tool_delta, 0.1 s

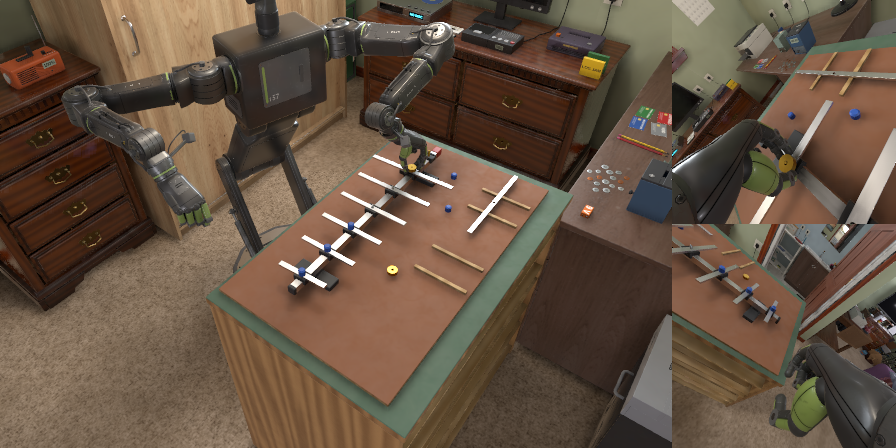R -368 913 953, 0 100 0, 76 0 -66, 15, tips 18 26 107, 17 68 107, 6 43 74, -10 40 66, -21 39 60. L 198 981 1243, 0 100 -1, -90 -1 -44, 22, tips 15 -29 125, 24 -67 126, 6 -67 126, -10 -41 65, -22 -39 59. Base. Camera 1926, -2 70 72, 100 3 0

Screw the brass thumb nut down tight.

R500500500500500500501t500500501i500500500m500500500r500500499l501500500 L500500500500500511484t500493497i499506498m499505499r500500500l501500500 B500500500
